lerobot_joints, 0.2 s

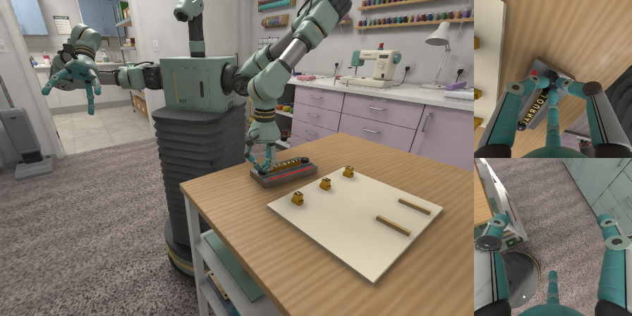R joints 86 63 -45 141 -128 110 -48, 418 -221 1026, 61 31 -73, 10 -95 -31, 142, tips 0 -82 147, 71 41 147, -71 41 147. L joints -24 132 1 133 -90 52 -39, 326 362 834, 0 0 -100, 31 -95 0, 14, tips 0 14 145, 13 -8 146, -13 -7 145. Torso joints 227. Base. Camera 946 503 1166, -85 -31 -43, -34 94 -1
{"right_j1.pos": 86.5, "right_j2.pos": 62.9, "right_j3.pos": -45.3, "right_j4.pos": 140.7, "right_j5.pos": -127.5, "right_j6.pos": 109.7, "right_j7.pos": -48.5, "right_grip.pos": 100, "right_thumb_x.pos": 0.0, "right_thumb_y.pos": -81.8, "right_thumb_z.pos": 146.7, "right_index_x.pos": 70.7, "right_index_y.pos": 40.8, "right_index_z.pos": 146.7, "right_middle_x.pos": -70.7, "right_middle_y.pos": 40.8, "right_middle_z.pos": 146.7, "left_j1.pos": -23.9, "left_j2.pos": 131.9, "left_j3.pos": 0.5, "left_j4.pos": 133.4, "left_j5.pos": -90.0, "left_j6.pos": 52.5, "left_j7.pos": -38.6, "left_grip.pos": 10, "left_thumb_x.pos": 0.0, "left_thumb_y.pos": 13.7, "left_thumb_z.pos": 145.0, "left_index_x.pos": 13.3, "left_index_y.pos": -8.2, "left_index_z.pos": 145.5, "left_middle_x.pos": -13.1, "left_middle_y.pos": -7.4, "left_middle_z.pos": 145.5, "t1.pos": 227.2, "forward.pos": 0.0, "left.pos": 0.0, "turn_left.pos": 0.0}

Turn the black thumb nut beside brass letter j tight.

{"right_j1.pos": 86.5, "right_j2.pos": 62.9, "right_j3.pos": -45.3, "right_j4.pos": 140.7, "right_j5.pos": -127.5, "right_j6.pos": 109.8, "right_j7.pos": -48.5, "right_grip.pos": 100, "right_thumb_x.pos": 0.0, "right_thumb_y.pos": -81.8, "right_thumb_z.pos": 146.7, "right_index_x.pos": 70.7, "right_index_y.pos": 40.8, "right_index_z.pos": 146.8, "right_middle_x.pos": -70.7, "right_middle_y.pos": 40.8, "right_middle_z.pos": 146.8, "left_j1.pos": -24.5, "left_j2.pos": 131.9, "left_j3.pos": 0.8, "left_j4.pos": 133.3, "left_j5.pos": -90.5, "left_j6.pos": 52.3, "left_j7.pos": -71.0, "left_grip.pos": 0, "left_thumb_x.pos": 0.0, "left_thumb_y.pos": -1.3, "left_thumb_z.pos": 137.0, "left_index_x.pos": -7.6, "left_index_y.pos": 4.8, "left_index_z.pos": 131.5, "left_middle_x.pos": 8.0, "left_middle_y.pos": 4.5, "left_middle_z.pos": 131.4, "t1.pos": 227.1, "forward.pos": 0.1, "left.pos": -0.1, "turn_left.pos": 0.0}
